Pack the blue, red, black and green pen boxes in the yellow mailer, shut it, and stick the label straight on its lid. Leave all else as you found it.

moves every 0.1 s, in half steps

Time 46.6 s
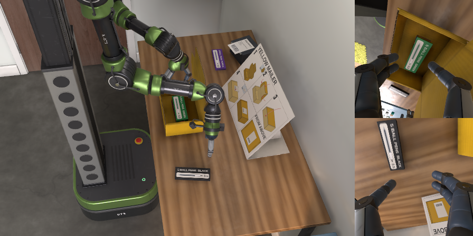C551 R532827478500600500505500600071t500455646i512543647m488543647e449754506 L498824559491597478587519546058t500537645i512462647m488463647e421755617

L479454620453412545500t500494499i500504499m500504499
L489456621454412547500t500499500i500501500m500501500
L499460622452412548500t500496500i500504500m500504500
L506464622450414549500t500499500
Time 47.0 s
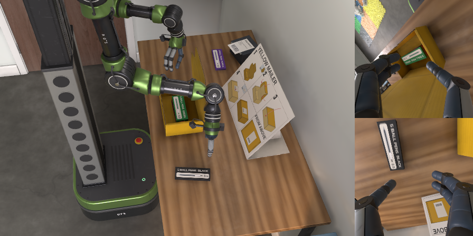C551 R532827479500600500505500600071t500455646i512543647m488543647e449754506 L496816580487582444544555571051t500534645i512465647m488466646e412754618

L514470623450416549500t500498500i500502500m500502500
L523476622447418548500t500494499i500505499m500505499
L530484620447418548500t500499500i500501500m500501500
L537494615445420548500t500496500i500504500m500504500
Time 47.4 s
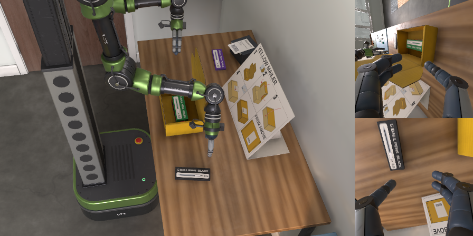C551 R532827479500600500505500600071t500455646i512543647m488543647e449754506 L500810600502558418490581557043t500529645i512469646m488470646e417755615

L543502610445420548500t500501500i500500501m500500501
L548508606445422548500t500497500i500503500m500503500
L551512603446424549500t500499501i500503500m500503500
L553514603445426552500t500499500i500502499m500502499
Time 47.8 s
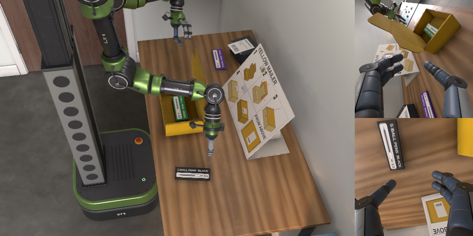C551 R532827479500600500505500600071t500455646i512543647m488543647e449754506 L509811618530532410448584513039t500528645i512471647m488472647e431754622

L555514602446428554500t500495499i500505499m500505499
L555510602445430557500t500499500i500501500m500501500
L553504603445434559500t500496499i500503500m500503500
L547498600445438557500t500500501i500500501m500500501
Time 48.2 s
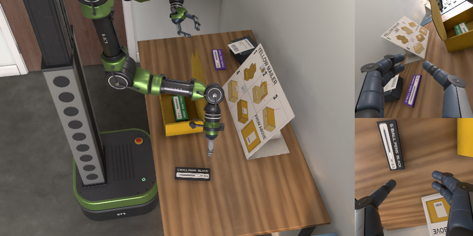C551 R532827479500600500505500600071t500455646i512543647m488543647e449754506 L518813634556519419430563467034t500526645i512474646m488475646e443750636

L539494591449446554500t500501501
L530494573458456546500
L520492553470468535500
L512494532482480520500
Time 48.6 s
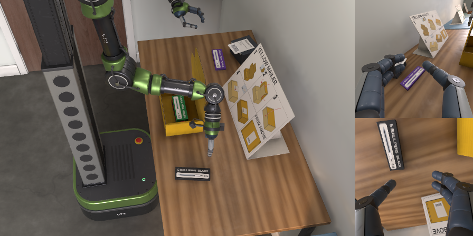C551 R532827479500600500505500600071t500455646i512543647m488543647e449754506 L526812650574518435433523429035t500526646i512474647m488475647e451744648

hold
L500498504
hold
L497498499500500500500
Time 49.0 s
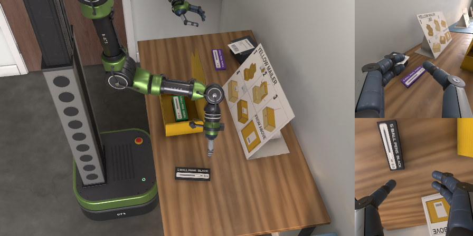C551 R532827479500600500505500600071t500455646i512543647m488543647e449754506 L527812652576519438435517426035t500526646i512474647m488475647e451743650

hold
B500499500
B495492500
B487480500
B479468500
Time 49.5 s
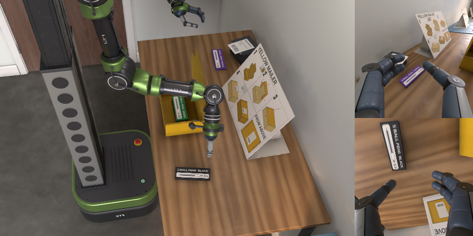C551 R532827477500600499505501600071t500455646i512543647m488543647e447754502 L526812651576519438435517426035t500526646i512474647m488475647e449743645

B473460500
B470456500
B471456500
B475462500
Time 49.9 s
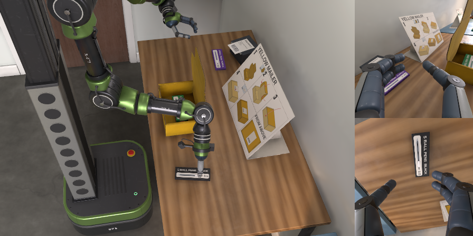C551 R521827453501600500506500600071t500455646i512543647m488543647e437754481 L515811626576519438435518426035t500526646i512474647m488475647e440744625

B481472500
B490485500
hold
hold
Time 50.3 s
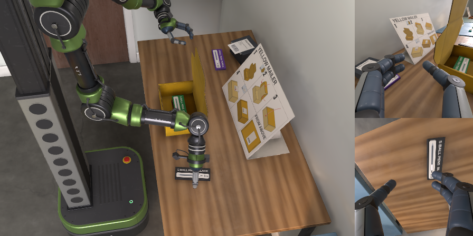C551 R517827445500600500505500600071t500455646i512543647m488543647e434754472 L511811618576519438435518426035t500526646i512474647m488475647e437743617

hold
hold
hold
hold
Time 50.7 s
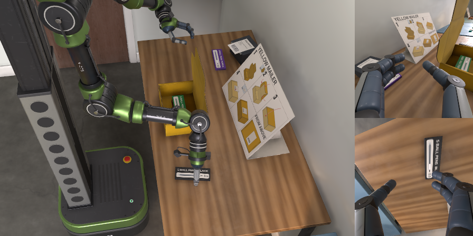C551 R518827446500600500505500600071t500455646i512543647m488543647e434754473 L512812620576519438435517426035t500526646i512474647m488475647e436743617

hold
hold
hold
hold
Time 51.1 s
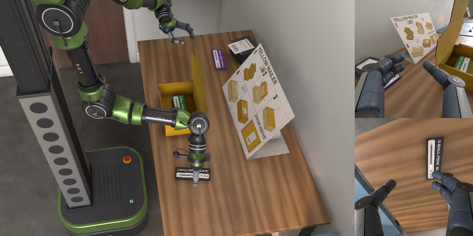C551 R518827445500600500505500600071t500455646i512543647m488543647e434754473 L512812619576519438435517426035t500526646i512474647m488475647e437743617

hold
hold
R497502502
R498506508
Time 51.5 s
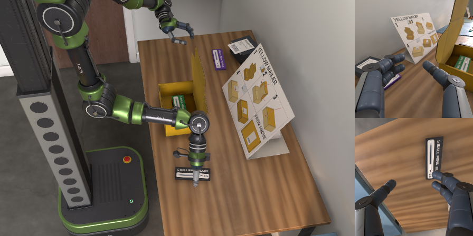C551 R518827446500600500505500600071t500455646i512543647m488543647e434754473 L512812619576519438435517426035t500526646i512474647m488475647e436743617

R497514518
R496520528
R493528539
R493532546
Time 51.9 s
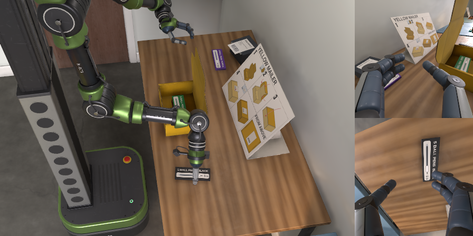C551 R517830450500600500505500600071t500455646i512543647m488543647e434754473 L512812619576519438435517426035t500526646i512474647m488475647e437743617

R492534549
R493534551
R493532546
R494528541
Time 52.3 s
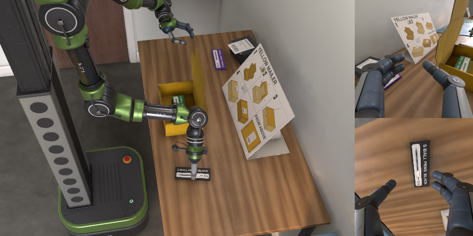C551 R516836459500600499506501600071t500455646i512543647m488543647e435754474 L512812619576519438435517426035t500526646i512474647m488475647e437743617

R494520529
R497514518
R496506509
R498502504
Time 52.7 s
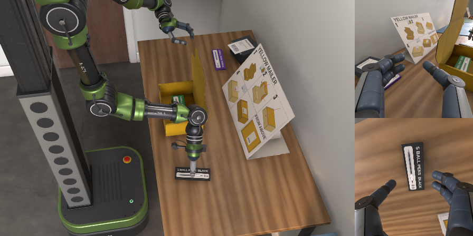C551 R516839463500600499505501600071t500455646i512543647m488543647e435754475 L512812619576519438435517426035t500526646i512474647m488475647e437743617

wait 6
R498498497
hold
hold
R499500498
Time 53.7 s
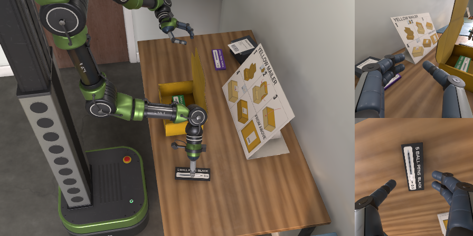C551 R516840463500600500505500600071t500455646i512543647m488543647e435754474 L512812619576519438435517426035t500526646i512474647m488475647e437743617

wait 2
R499504498
R499510498
R499522498
R499532498t500501500i500499500
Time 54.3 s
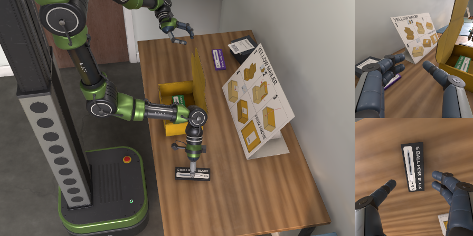C551 R516841463500600500505500600071t500455646i512543647m488543647e436754475 L512812619576519438435517426035t500526646i512474647m488475647e437743617

R500544500m500499500
R498550501500498500500
R497550499t500504500i500497500m500497500
R499546498t500501500i500500499m500500499
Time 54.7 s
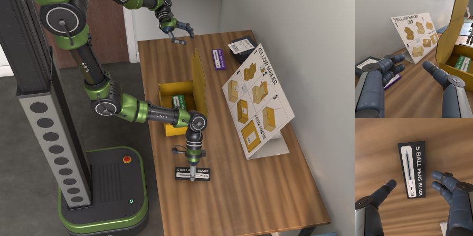C551 R516848463500600500505500600069t500456646i512543647m488543647e440754475 L512812619576519438435517426035t500526646i512474647m488475647e437743617

R499540498t500504500i500497500m500497500
R499534498502500499500t500504500i500496500m500496500
R499524498t500505500i500495500m500495500
R497516499t500505500i500495500m500495500
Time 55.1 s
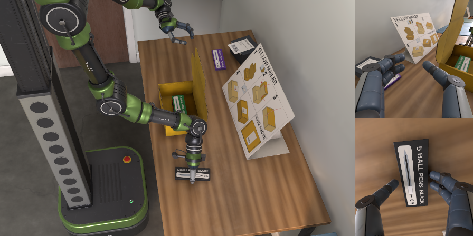C551 R516856463500600500505500600060t500461646i512538647m488539647e444753475 L512812619576519438435517426035t500526646i512474647m488475647e436743617

Rt500505500i500495500m500495500
Rt500505500i500495500m500495500
Rt500505500i500495500m500495500
Rt500505500i500495500m500495500
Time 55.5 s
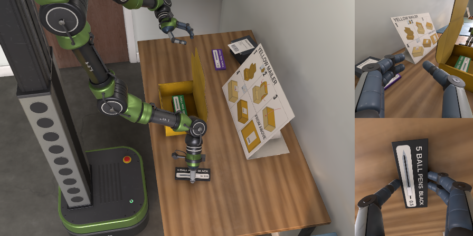C551 R516857463500600500505500600052t500465646i512534647m488534647e445753475 L512812619576519438435517426035t500526646i512474647m488475647e437743617

Rt500501500i500499500m500499500
Rt500506499i500497500m500497500
R497494499t500510498i500494499m500494499
R497478499t500512497i500492498m500492498
R499452498i500491498
R499424498t500511498i500490498m500490498
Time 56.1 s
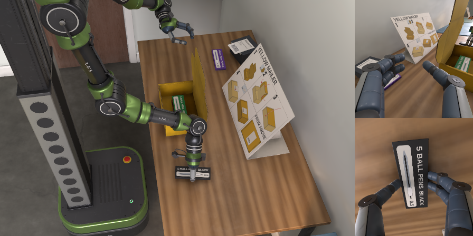C551 R516853463500600500505500600049t500467645i512533646m488533646e442753475 L512812619576519438435517426035t500526646i512474647m488475647e437743617

R496414498
R496424498
R497448499
hold
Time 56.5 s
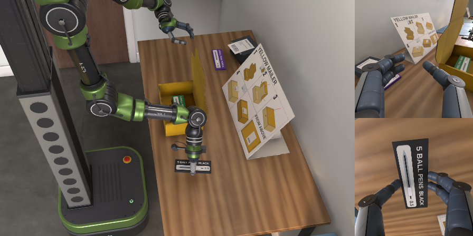C551 R516841463501600500505500600049t500467645i512533646m488533646e435754474 L512812619576519438435517426035t500526646i512474647m488475647e437743617

R500490500
hold
R499498498
hold
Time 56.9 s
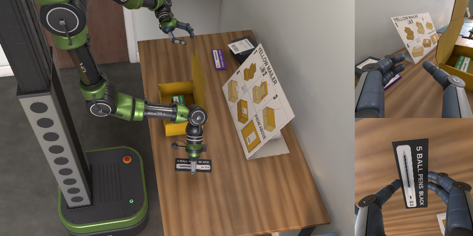C551 R516839463500600500505500600049t500467645i512533646m488533646e435754474 L512812619576519438435517426035t500526646i512474647m488475647e437743617

R497498499
R492494510500492500500
R486488523500482500500
R475480548500466500500
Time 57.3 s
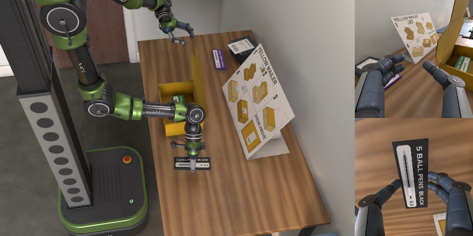C551 R515839465500600500500500600049t500467645i512533646m488533646e433754475 L512812619576519438435517426035t500526646i512474647m488475647e437743617

R464470571500450500500
R454460594500436500500
R449456608500426500500
R451456616502420499500
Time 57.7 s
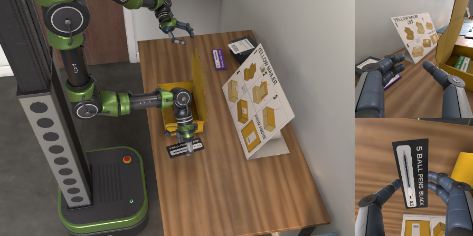C551 R507832482500600499461501592049t500467645i512533646m488533646e422755473 L512812619576519438435517426035t500526646i512474647m488475647e437743617

R457460622502416499500 L499498498
R470466628502416499500
R480472634503416501500
R489480640503416501500
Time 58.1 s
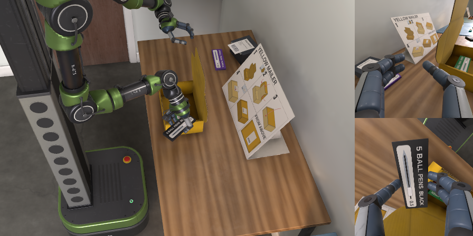C551 R502827501501600499426501567049t500467645i512533646m488533646e417754469 L512812619576519438435517426035t500526646i512474647m488475647e437743617

R497488645501416502500
R500498647500416500500
R504508645502418499500
R504516633502424499500
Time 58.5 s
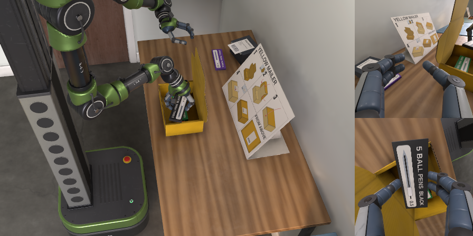C551 R502826529501600499402501517049t500467645i512533646m488533646e423755472 L512812619576519438435517426035t500526646i512474647m488475647e437743617

R505522616503432501500
R505522588503448501500
R504518561503464501500
R503510531
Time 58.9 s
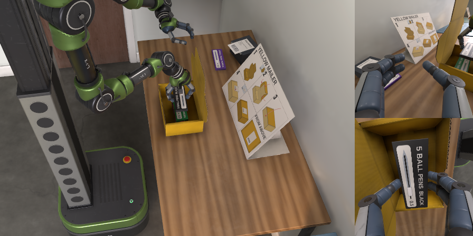C551 R503830543500600499401500489049t500467645i512533646m488533646e429755479 L512812619576519438435517426035t500526646i512474647m488475647e437743617

R500504512503492501500
hold
hold
hold
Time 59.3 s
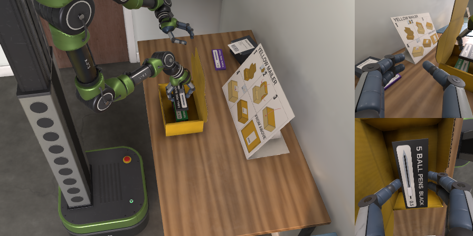C551 R503830545500600500401500486049t500467645i512533646m488533646e430755479 L512812619576519438435517426035t500526646i512474647m488475647e437743617

R499506498
R499516498
R499532498500498500500
R499544498
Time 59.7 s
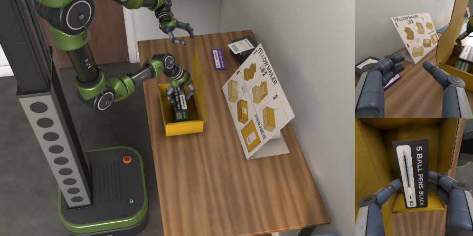C551 R503834545500600500401500485049t500467645i512533646m488533646e430754480 L512812619576519438435517426035t500526646i512474647m488475647e437743617

R498552497500496500500
R498554497
R496548498
R496538498t500508499i500493499m500493499
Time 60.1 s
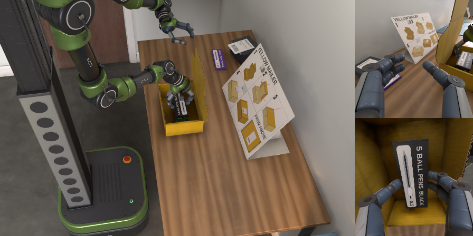C551 R503843545500600500401500484049t500467645i512533646m488533646e432754482 L512812619576519438435517426035t500526646i512474647m488475647e437743617

R499526498t500503500i500498500m500498500
R499516498t500499500i500501500m500501500
R499508498t500498500i500502500m500502500
Rt500497500i500503500m500503500
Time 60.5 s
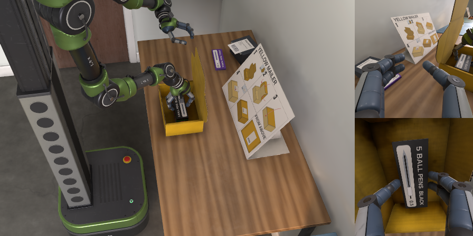C551 R503846545500600500401500484052t500465645i512535647m488535647e433754484 L512812619576519438435517426035t500526646i512474647m488475647e437743617

Rt500496500i500504500m500504500
Rt500494500i500505500m500505500
hold
hold
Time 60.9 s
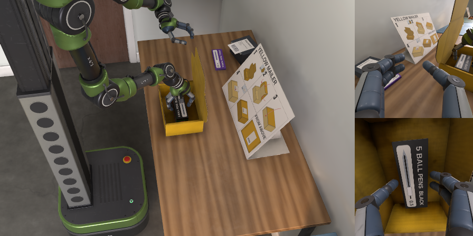C551 R503846545500600500401500484063t500459645i512540646m488539647e433754484 L512812619576519438435517426035t500526646i512474647m488475647e437743617

R498488497 L499500494
R498474497 L500504488501498497500
R498448497502502499500 L502508480502496496500
R498428492504506502500t500501500i500499500m500499500 L501510471504496495500
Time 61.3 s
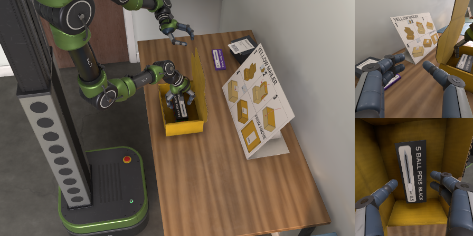C551 R503842545500600500401500484064t500459645i512540646m488540647e432754482 L512813618577518439436518425035t500526646i512474647m488475647e436744616

R493418481508518509500 L499506463503496498500
R490422464514532519500 L496504455503496498500
R487436444522552533500t500504500i500497500m500497500 L498496447500498500500
R487450428531570544500i500497500m500497500 L500490439499500503500
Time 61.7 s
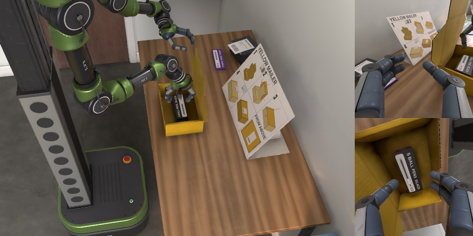C551 R501828539488599512401488506060t500461645i512538646m488538647e428755477 L512814610578519440438520424035t500526646i512474647m488475647e431748608

R491462419534582552500 L503484440498502504500
R495470414535586558500t500506499i500495499m500495499 L505484446498502504500
R504474414537588562500t500501500i500499500m500499500 L505488462
R509478415537586564500t500505500i500496500m500496500 L503494477
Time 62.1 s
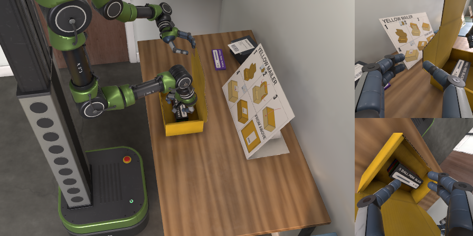C551 R501823525470585544426450546053t500465645i512535646m488535646e425755474 L514811602577520440437518425035t500526646i512474647m488475647e427751601

R517480417535586565500t500501501 L501496490
R522482417536584567500t500503500i500498500m500498500
R526484416537582569500i500497500m500497500
R525486414537582569500t500503499i500498500m500498500
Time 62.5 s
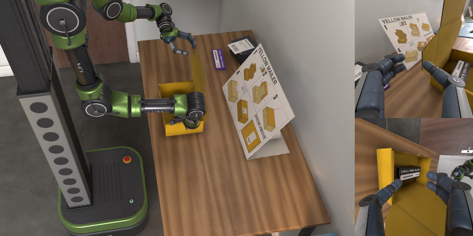C551 R505819512472558576481419555047t500468645i512532646m488532646e431755474 L514811601577519439437518425035t500526646i512474647m488475647e427751600

R528488415537582569500t500506499i500495500m500495500
R527490418538582570500t500504500i500495500m500495500
R530490426538582570500t500500501i500499500m500499500
R532490436538580570500t500503500i500497500m500497500
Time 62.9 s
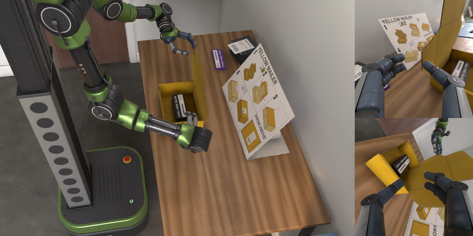C551 R511817498497531595540413530040t500471645i512528646m488528646e440754470 L514811601577519439437518425035t500526646i512474647m488475647e427751600

R538488451536578572500t500501500i500499500m500499500
R545488466537576573500t500505499i500496499m500496499
R551486481535574577500t500501500i500499500m500499500
R557484494535570577500t500505499i500496499m500496499
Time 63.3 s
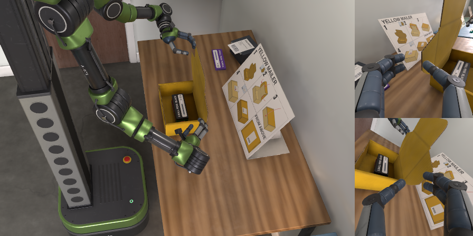C551 R520814493531516594578439485034t500475645i512526646m488526646e446752466 L514811601577519439437518425035t500526646i512474647m488475647e427751600

R559482504531562575500t500501500i500500501m500500501
R554482512530552568500t500498501
R541486513523538554500
R528488511516526537500
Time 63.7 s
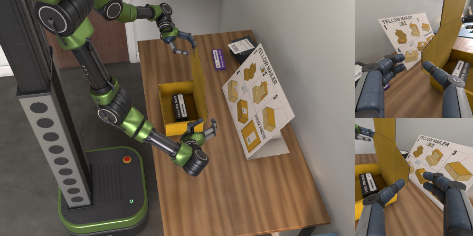C551 R529812494551518584585476453035t500474645i512526647m488526647e447752465 L514811601577519439437518425035t500526646i512474647m488475647e427751600

R513494506508514521500
R504496502
R500498500502502503500
hold
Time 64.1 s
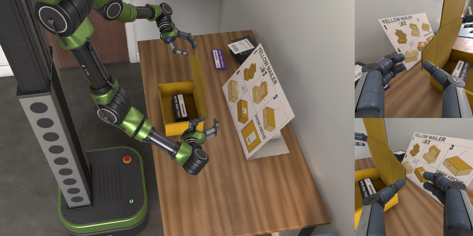C551 R531811495554519582584483449035t500474646i512526647m488526647e447752466 L514811601577519439437518425035t500526646i512474647m488475647e427751600

hold
hold
R496498505i500499500m500499500 L500498496500502500500i500501500
R495498508t500501500 L501498490t500499500m500501500
R493498516t500506499i500496499m500496499 L502498480498504501500t500495499i500504499m500504499
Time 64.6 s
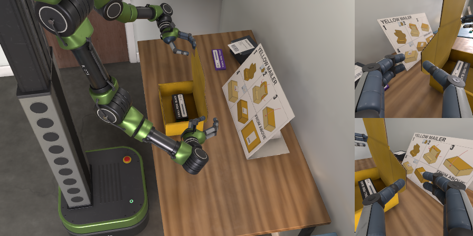C551 R531811496554519582584483449034t500474646i512525647m488525647e446752466 L514811600577519439436518425034t500526646i512475647m488475647e427751600

R493498523500498500500t500504500i500496500m500496500 L504500472498506501500t500496500i500504500m500504500
R491498531500496500500t500504499i500496499m500496499 L504500465499506503500t500496499i500504499m500504499
R491500536501494502500t500509497i500492498m500492498 L507498461501506502500t500490497i500508498m500508498
R491500536499494503500t500501500i500499500m500499500 L505498462501506502500t500499500i500501500m500501500
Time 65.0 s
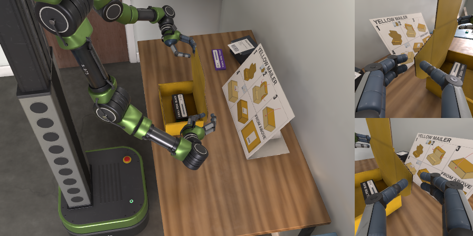C551 R530811500552520583585483451023t500480644i512520646m488520646e445752467 L515811595574520436433516427023t500520644i512480646m488480646e427751599

R494498532t500505499i500496499m500496499 L504498467500506500500t500495499i500504499m500504499
R494498525500496500500t500499502i500500501m500500501 L502498476t500501502i500500501m500500501
R496498516t500502501i500497501m500497501 L501498483t500498501i500503501m500503501
Rt500502501 L499498491500502500500t500498501
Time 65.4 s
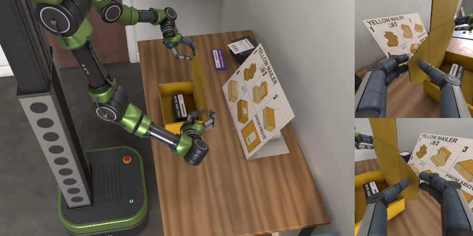C551 R529811505550520585587484453018t500483645i512518646m488518646e445753468 L516811590573520434431516429017t500517645i512482646m488483646e427751597

Rt500504500i500496500m500496500 Lt500496500i500504500m500504500
Rt500504500i500495500m500495500 Lt500496500i500505500m500505500
Rt500504500i500495500m500495500 Lt500496500i500505500m500505500
Rt500504500i500495500m500495500 Lt500496500i500505500m500504500
